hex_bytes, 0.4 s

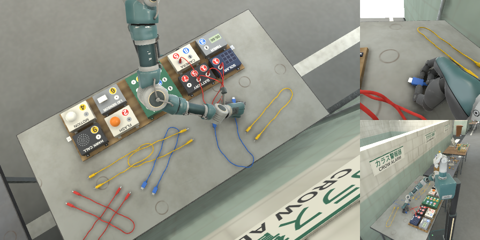R 276 1202 385, 3 87 50, 100 1 -6, 5, tips 18 32 106, 21 61 108, 6 43 69, -10 40 61, -21 40 55. Base. Camera 1187, 0 97 24, 100 0 0

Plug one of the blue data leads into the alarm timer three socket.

90E80763881B7927CFFFF7F979383C7EF85B8438008017C880280D7CF7F88017DA800800800
